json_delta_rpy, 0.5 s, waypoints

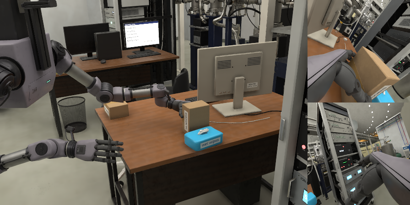R 409 -162 923, 81 45 -37, 59 -65 48, 96, tips 15 -12 123, 26 105 124, 5 106 125, -16 106 122, -40 102 103. L 705 333 843, 41 -87 -29, -91 -42 -1, 96, tips 15 12 121, 27 -118 115, 5 -116 119, -17 -116 116, -41 -108 99. Base. Camera 696 -1085 1460, -13 93 -36, 99 11 -5

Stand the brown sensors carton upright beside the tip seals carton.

{"right": {"position": {"x": 0.0, "y": -0.2, "z": 0.1}}, "left": {"position": {"x": -4.3, "y": 8.0, "z": 31.0}, "rotation": {"roll": -0.3, "pitch": 0.4, "yaw": -0.5}, "thumb": {"thumb_x": 1.1, "thumb_y": -26.0, "thumb_z": 3.6}, "index": {"index_x": -0.4, "index_y": 11.4, "index_z": 4.3}, "middle": {"middle_x": 0.0, "middle_y": 11.3, "middle_z": 2.6}, "ring": {"ring_x": -0.1, "ring_y": 3.5, "ring_z": 1.6}, "little": {"little_x": -0.2, "little_y": -0.6, "little_z": -0.5}}, "base": {"forward": 0.0, "left": 0.1, "turn_left": 0.0}}
